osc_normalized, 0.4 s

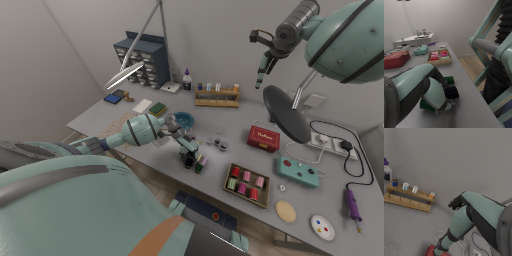R 656 -16 326, 0 0 -100, 100 0 0, 96, tips 15 -12 123, 21 106 124, 4 106 125, -13 107 122. L 338 153 21, -45 -16 -88, -13 99 -11, 16, tips 15 -26 124, 15 -70 126, 6 -44 74, -10 -40 65. Camera 118 32 601, 56 26 -78, 42 -91 -1

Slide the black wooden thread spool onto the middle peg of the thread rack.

[0.000, 0.000, 0.000, 0.000, 0.000, 0.000, -1.00, 0.000, 0.000, 0.000, 0.000, 0.000, 0.000, 0.000, 0.000, 0.000, 0.000, 0.000, 0.000, -0.014, 0.019, 0.107, 0.000, 0.000, 0.000, 1.00, 0.003, -0.061, -0.022, 0.014, 0.077, -0.032, 0.000, -0.001, -0.013, 0.000, 0.000, -0.015]
